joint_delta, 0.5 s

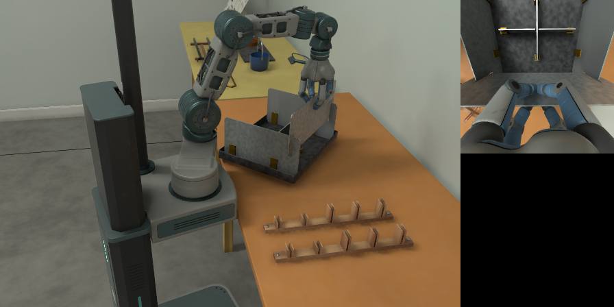R joints -63 69 17 83 1 80 7, 533 103 221, 0 0 -100, 97 -23 1, 2, tips 0 -10 157, 10 0 156, 0 11 156, -11 0 156. Torso joints 590. Base. Camera -308 -1031 850, 36 78 -51, 91 -42 1

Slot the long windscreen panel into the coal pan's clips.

R490511510532499457500498t500528480i460498464m501462469r538497467
